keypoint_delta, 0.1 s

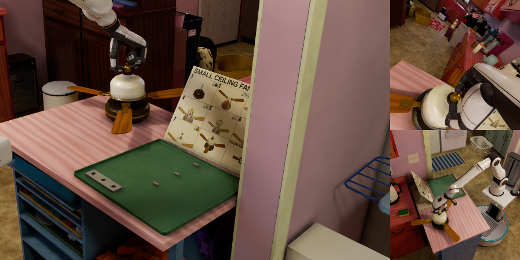R -218 578 1727, 0 100 -1, 76 0 65, 16, tips 24 40 155, 24 93 157, 9 62 105, -14 57 94, -30 56 84. Base. Camera 765, 2 42 91, 100 -6 0

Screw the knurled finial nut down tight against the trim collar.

R502500499506500502492500503t500499500i500500500m500500500r500500500l500499499 B500500500
